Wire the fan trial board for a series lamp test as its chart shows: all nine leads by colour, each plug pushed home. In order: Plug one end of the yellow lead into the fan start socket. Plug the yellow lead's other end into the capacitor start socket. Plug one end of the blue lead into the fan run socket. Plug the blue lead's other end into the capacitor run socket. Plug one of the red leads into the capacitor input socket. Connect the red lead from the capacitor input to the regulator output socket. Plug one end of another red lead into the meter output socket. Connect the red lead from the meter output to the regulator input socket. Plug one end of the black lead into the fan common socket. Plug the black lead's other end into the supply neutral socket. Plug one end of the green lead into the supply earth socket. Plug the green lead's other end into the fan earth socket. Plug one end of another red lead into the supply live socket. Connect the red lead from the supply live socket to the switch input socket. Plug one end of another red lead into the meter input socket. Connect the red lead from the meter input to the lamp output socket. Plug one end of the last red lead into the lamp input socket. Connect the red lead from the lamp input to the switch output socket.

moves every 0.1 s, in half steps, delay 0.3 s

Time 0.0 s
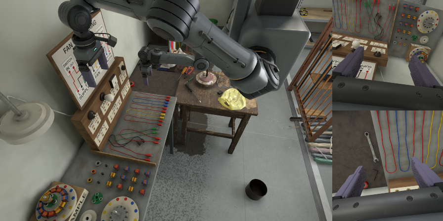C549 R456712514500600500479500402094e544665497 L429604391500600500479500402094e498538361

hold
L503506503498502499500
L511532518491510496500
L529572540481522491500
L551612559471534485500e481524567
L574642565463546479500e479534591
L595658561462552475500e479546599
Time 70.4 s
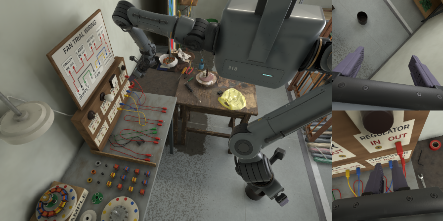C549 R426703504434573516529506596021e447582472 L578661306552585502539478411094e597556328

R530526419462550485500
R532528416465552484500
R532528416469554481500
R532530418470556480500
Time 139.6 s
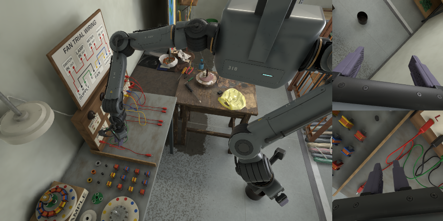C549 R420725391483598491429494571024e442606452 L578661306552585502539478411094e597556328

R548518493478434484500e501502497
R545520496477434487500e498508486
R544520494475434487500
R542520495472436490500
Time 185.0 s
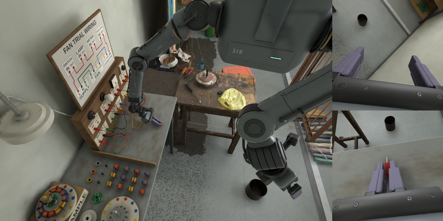C549 R475752443569571486481500402012e458625448 L578641306552585502539478411094e597537328

R489462493503504501500
R479454486514520506500
R474454483524538509500
R473460481531550511500
R470464480535558512500
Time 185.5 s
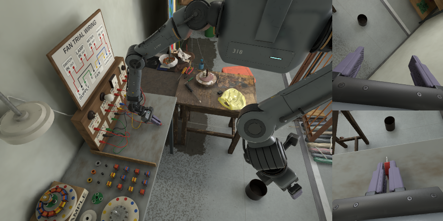C549 R474748442569571486479501402012e454620448 L578641306552585502539478411094e597537328

R467466477533562510500
R463466476533562510500
R459466478531562511500
R456464474529564512500
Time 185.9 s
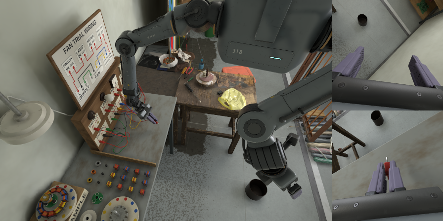C549 R468739438556580481446518418012e447604454 L578641306552585502539478411094e597537328

R452464476527564512500
R448464475527564512500
R447464473525564511500
R445464474521564514500
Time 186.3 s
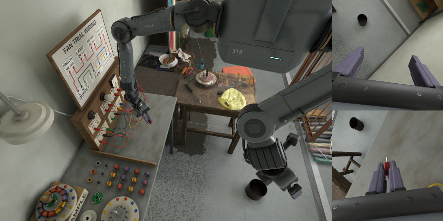C549 R459731433539590478413527459012e445593461 L578641306552585502539478411094e597537328

R443464474519564515500
R441464475518564517500
R441464475517564520500
R441464475513564521500
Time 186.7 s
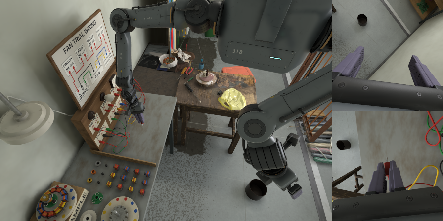C549 R448723428519596481403521510012e445585466 L578641306552585502539478411094e597537328

R439464475512564523500
R438466476509564527500
R439468475505564530500
R443470479502562533500
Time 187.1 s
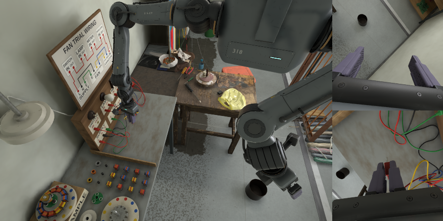C549 R435715422497599488418504557012e445581468 L578641306552585502539478411094e597537328

R443474481499560536500
R444476482496560539500e490516457
R448480481491558543500
R448482483486554547500
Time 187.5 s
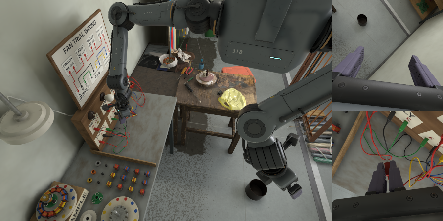C549 R421707417473596500455487588012e444582465 L578641306552585502539478411094e597537328

R455490491485546545500
R457494491483536539500
R458504495486524528500
R461510498493514517500
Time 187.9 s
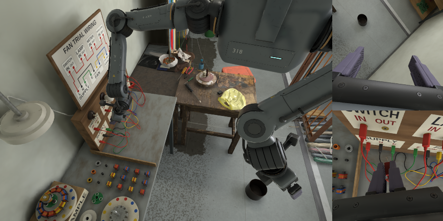C549 R409703414446584511501487599012e442586456 L578641306552585502539478411094e597536328

R477508501496506508500
hold
hold
hold
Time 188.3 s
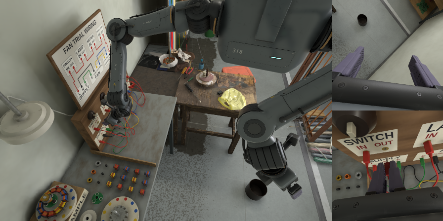C549 R400703412432571516522499597012e443592450 L578641306552585502539478411094e597536328

R499500498
hold
hold
R500500500
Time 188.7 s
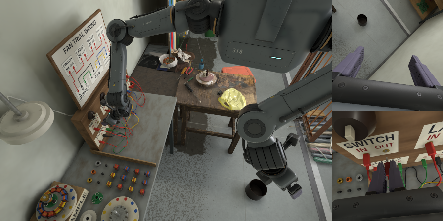C549 R399703412431571516523501597012e443592450 L578641306552585502539478411094e597536328

R496500501
R491500505
R485500507
R483500506
R481500506
R478498505
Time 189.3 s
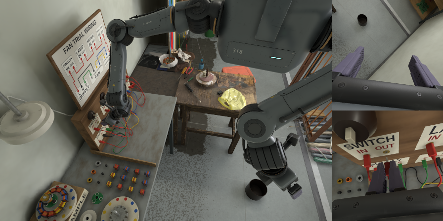C549 R398703413431571516523501597012e443592450 L578641306552585502539478411094e597536328

R475496506
R463496510
R456494512
R471494507
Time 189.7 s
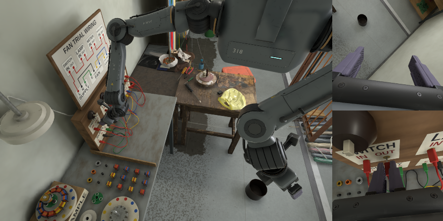C549 R396703413432572516523500597012e443591451 L578641306552585502539478411094e597536328

hold
hold
R488496502
R498498501502500506514
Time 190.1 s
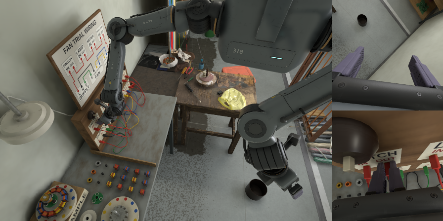C549 R392703414433573515523500597012e443590451 L578641306552585502539478411094e597536328

R500500500502500506509
hold
hold
hold
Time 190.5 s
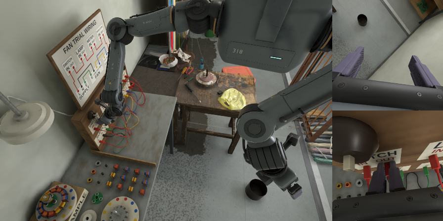C549 R392703414432572516523500597012e442591451 L578641306552585502539478411094e597536328

hold
R502498499
R513486496
R527474493
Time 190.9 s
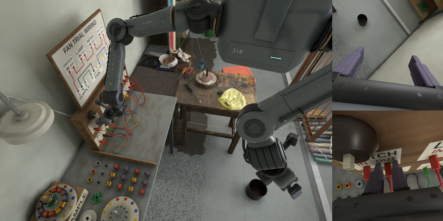C549 R392703414431571516523500597021e443591451 L578641306552585502539478411094e597536328

R545466490
R559462487
R570460483
R578460481
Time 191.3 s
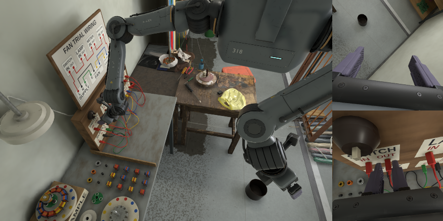C549 R397699413431571516523500597021e442590452 L578641306552585502539478411094e597536328

R578466481e498508467
R570474483
R549484488
R531494492
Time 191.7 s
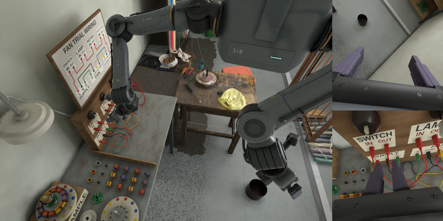C549 R413691409431571515523501597021e442589452 L578641306552585502539478411094e597536328

R527498491e494492456
R520496496e492470444
R506492498e495476466
Re498490488
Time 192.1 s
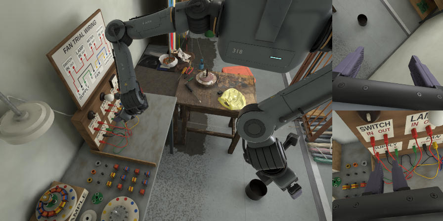C549 R423688407431571516523500597021e442591446 L578641306552585502539478411094e597536328

hold
R500502500
hold
hold
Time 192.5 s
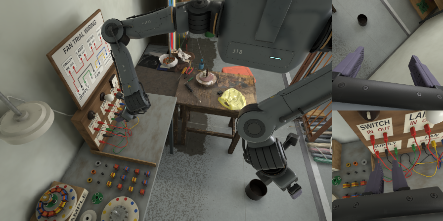C549 R424687407431571516523500597021e441587438 L578641306552585502539478411094e597537328

hold
hold
hold
hold
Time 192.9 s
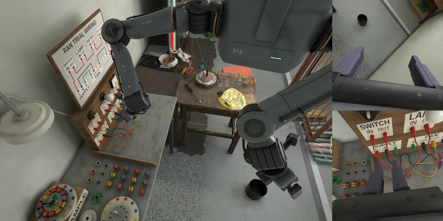C549 R424687407431571516523500597021e441587438 L578641306552585502539478411094e597537328

hold
hold
hold
hold
